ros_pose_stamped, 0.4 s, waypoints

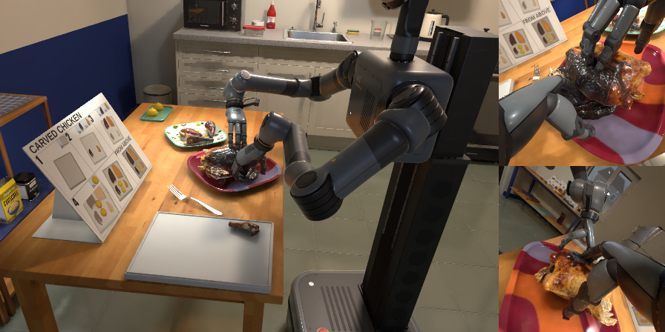R 463 -218 836, -1 34 -94, -4 94 34, 96, tips 17 -13 122, 29 107 123, 6 111 123, -18 107 121. L 421 -95 791, -24 -24 -94, -97 10 22, 55, tips 17 -11 124, 27 -82 125, 6 -83 125, -16 -82 121. Base. Camera 501 996 1411, -6 -88 -48, -100 4 5
right_pose: {position: {x: 0.4634, y: -0.2184, z: 0.8356}, orientation: {x: -0.022, y: 0.984, z: 0.174, w: 0.000}}
right_gripper: {position: 0.0960}
right_thumb: {thumb_x: 0.0173, thumb_y: -0.0128, thumb_z: 0.1219}
right_index: {index_x: 0.0291, index_y: 0.1067, index_z: 0.1232}
right_middle: {middle_x: 0.0056, middle_y: 0.1110, middle_z: 0.1233}
right_ring: {ring_x: -0.0180, ring_y: 0.1071, ring_z: 0.1208}
left_pose: {position: {x: 0.4211, y: -0.0950, z: 0.7915}, orientation: {x: 0.672, y: -0.721, z: 0.006, w: 0.170}}
left_gripper: {position: 0.0547}
left_thumb: {thumb_x: 0.0171, thumb_y: -0.0110, thumb_z: 0.1239}
left_index: {index_x: 0.0267, index_y: -0.0817, index_z: 0.1248}
left_middle: {middle_x: 0.0056, middle_y: -0.0827, middle_z: 0.1247}
left_ring: {ring_x: -0.0158, ring_y: -0.0825, ring_z: 0.1208}
base: {forward: 0.0000, left: 0.0000, turn_left: 0.000}

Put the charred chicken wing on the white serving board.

right_pose: {position: {x: 0.4631, y: -0.2197, z: 0.8293}, orientation: {x: -0.021, y: 0.985, z: 0.169, w: -0.003}}
right_gripper: {position: 0.0957}
right_thumb: {thumb_x: 0.0167, thumb_y: -0.0121, thumb_z: 0.1224}
right_index: {index_x: 0.0288, index_y: 0.1065, index_z: 0.1234}
right_middle: {middle_x: 0.0056, middle_y: 0.1040, middle_z: 0.1256}
right_ring: {ring_x: -0.0176, ring_y: 0.1067, ring_z: 0.1210}
left_pose: {position: {x: 0.4221, y: -0.0965, z: 0.7819}, orientation: {x: 0.672, y: -0.721, z: 0.005, w: 0.170}}
left_thumb: {thumb_x: 0.0171, thumb_y: -0.0105, thumb_z: 0.1239}
left_index: {index_x: 0.0267, index_y: -0.0829, index_z: 0.1248}
left_middle: {middle_x: 0.0056, middle_y: -0.0826, middle_z: 0.1247}
left_ring: {ring_x: -0.0159, ring_y: -0.0823, ring_z: 0.1208}
